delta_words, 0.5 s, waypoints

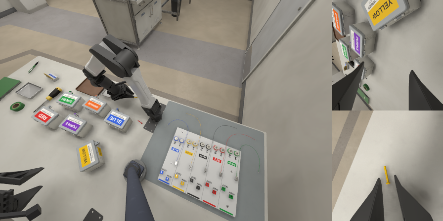R -214 590 440, 43 90 5, 18 -4 -98, 23. L -449 470 -19, -11 75 65, -26 61 -75, 75. Camera 627, 0 88 48, 100 0 0

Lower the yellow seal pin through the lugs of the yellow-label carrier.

R left 5 down 2 tipaway 3 ccw 2 tipright 3 L left 14 up 8 near 37 tipnear 4 cw 9 tipleft 17
